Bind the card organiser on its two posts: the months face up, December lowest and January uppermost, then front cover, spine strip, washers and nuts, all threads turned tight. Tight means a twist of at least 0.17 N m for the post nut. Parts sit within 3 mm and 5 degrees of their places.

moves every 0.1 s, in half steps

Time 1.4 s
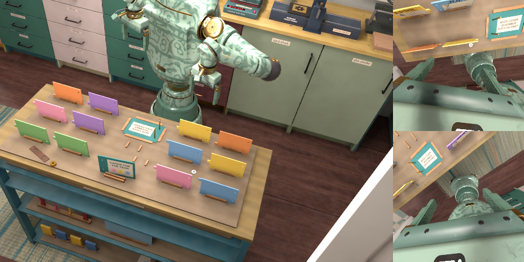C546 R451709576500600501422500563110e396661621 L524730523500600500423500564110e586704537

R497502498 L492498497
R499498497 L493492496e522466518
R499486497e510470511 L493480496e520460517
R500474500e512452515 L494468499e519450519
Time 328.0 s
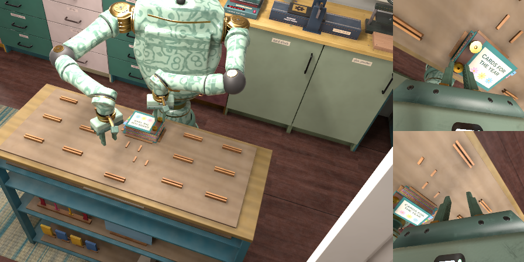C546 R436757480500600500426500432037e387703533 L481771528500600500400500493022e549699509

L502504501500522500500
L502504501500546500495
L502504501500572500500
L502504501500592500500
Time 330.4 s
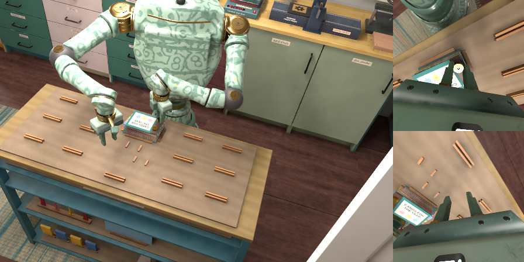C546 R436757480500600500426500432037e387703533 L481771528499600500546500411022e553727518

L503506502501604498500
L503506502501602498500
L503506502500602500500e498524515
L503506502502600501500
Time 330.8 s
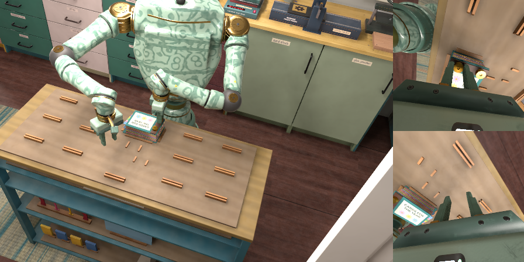C546 R436757480500600500426500432037e387703533 L481771528499600499470499405022e553731521

L503506502503580499500
L503506502501558498500
L503506502501532498500
hold
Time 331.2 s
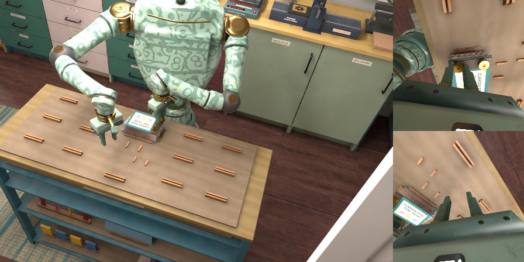C546 R436757480500600500426500432037e387703533 L481771528499600499438499422022e552734523

hold
L502502501500500500500
hold
hold
hold
L502502501500500500500
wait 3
L502502501500498500515
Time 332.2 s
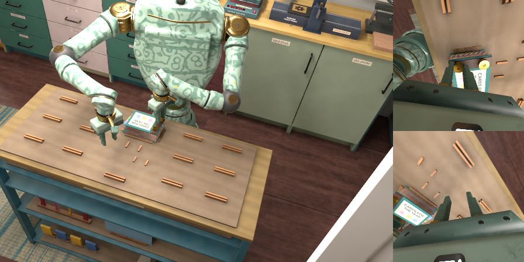C546 R436757480500600500426500432037e387703533 L481771528499600499437499422022e552734523

hold
hold
L500502500500500500500
hold
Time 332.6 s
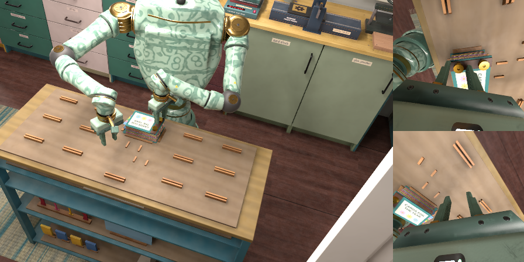C546 R436757480500600500426500432037e387703533 L481771528499600499437499422037e552734523

L499502502501484498500
L501504503501462498500
L502504501500434500500
L502504501500410500500e504480486
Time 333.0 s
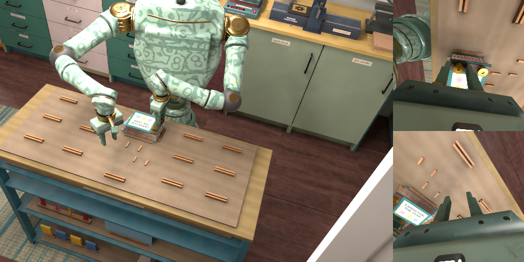C546 R436757480500600500426500432037e387703533 L481772528500600500471500404037e553732521

L502502501500398500500
L499502502500392500500
L499500502500390500500e500472486
L499500502500392500500
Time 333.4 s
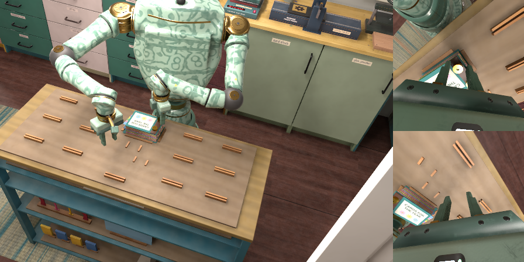C546 R436757480500600500426500432037e387703533 L481772528500600500550500414037e553727518

L499502502500392500500
L500502500500392500500e499474487
L500502500500392500500
L499502502500392500500
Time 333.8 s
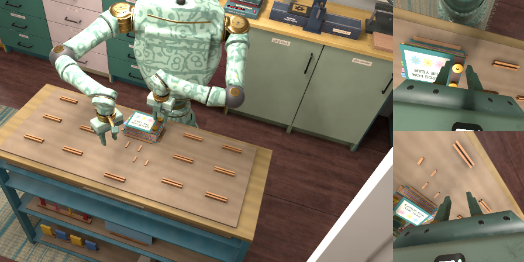C546 R436757480500600500426500432037e387703533 L481772528499600500597501478037e553722515

L499500502499392497500e495472490
L499500502501390498500
L500502500500392500500
L498502499500392500500
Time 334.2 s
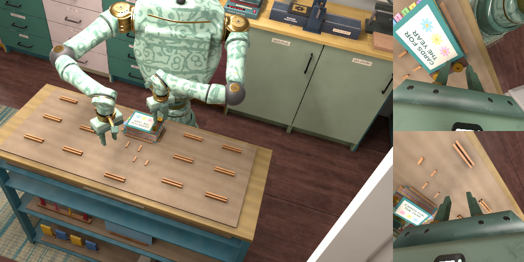C546 R436757480500600500426500432037e387703533 L481772528500600500582500557037e553716513

L500502500500392500500e495476492
L500500500500392500500
L500500500500392500500
L500502500501392498500e493474493
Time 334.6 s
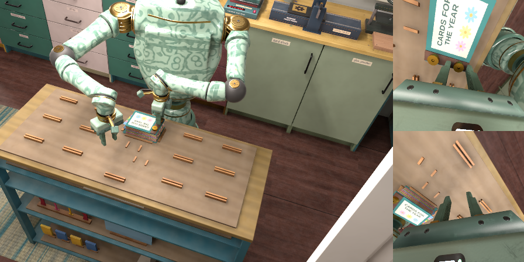C546 R436757480500600500426500432037e387703533 L481772528499600500524500597037e552710512

L500502500501392498500
L500502500500392500500
L500500500500392500500e496474495
L502500501500392500500
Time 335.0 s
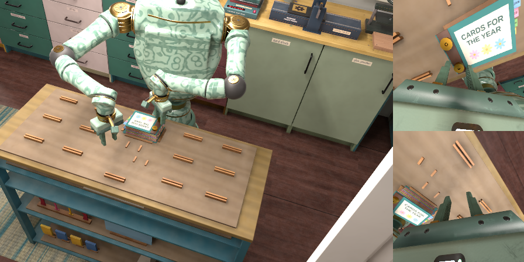C546 R436757480500600500426500432037e387703533 L481772528500600500436500577037e551705510

L502502501500392500500
L500502500500394500500e495476497
L500500500500406500500
L501502503500428500500
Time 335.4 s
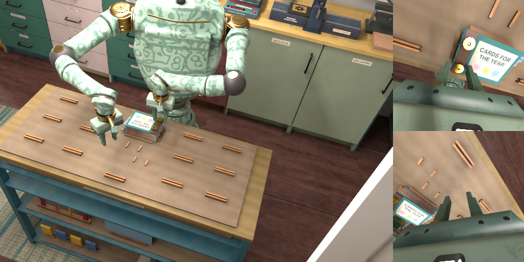C546 R436757480500600500426500432037e387703533 L481772528500600500401500514037e550700510

L501502503500456500500
L500502500500482500500
L500502500
hold
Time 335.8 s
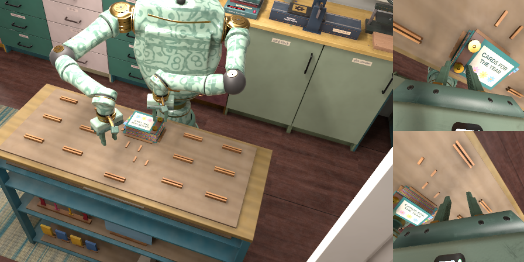C546 R436757480500600500426500432037e387703533 L481772528500600500400500500037e549699509

L502502501500500500478
hold
L500504500
hold
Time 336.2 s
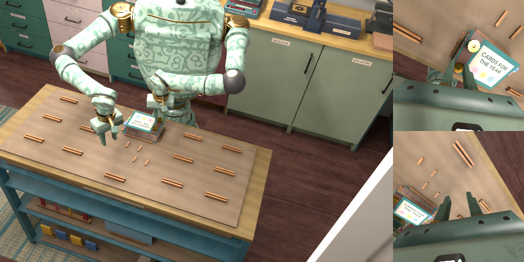C546 R436757480500600500426500432037e387703533 L481772528500600500400500500021e549699509

hold
L500504500500514500500
L500504500502536501500
L500504500502564501500
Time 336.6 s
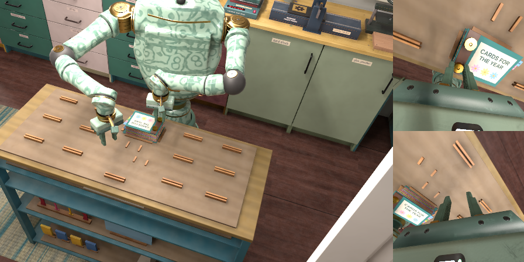C546 R436757480500600500426500432037e387703533 L481772528500600500402500519021e549699510

L500504500500590500500e508524503
L500504500500604500500
L502504501502608501500
L502504501502606501500
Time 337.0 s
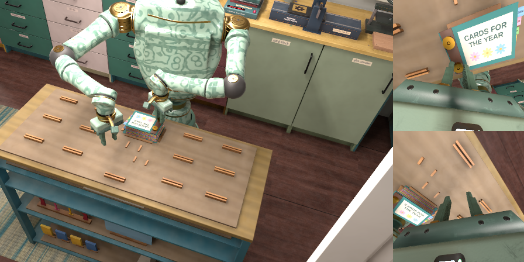C546 R436757480500600500426500432037e387703533 L481772528500600500443500582021e551705510

L502504501502606501500
L502504501500608500500e506526506
L502504501500608500500
L502504501500608500500
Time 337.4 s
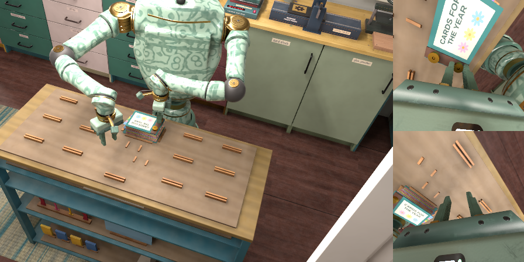C546 R436757480500600500426500432037e387703533 L481772528500600499520501598021e552710511

L503504499502608501500
L503504499503606499500e503524507
L503506499501608498500
L503506499500608500500
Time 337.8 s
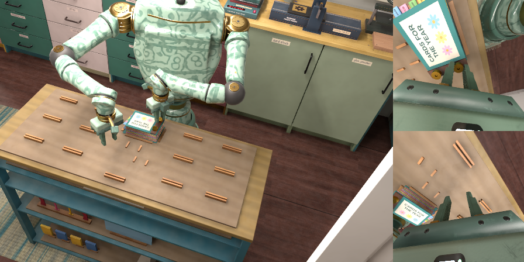C546 R436757480500600500426500432037e387703533 L481772528500600500585500552021e552715513

L503506499500606500500
L503504499500606500500e504524509
L503504499501608498500
L503504499503606499500
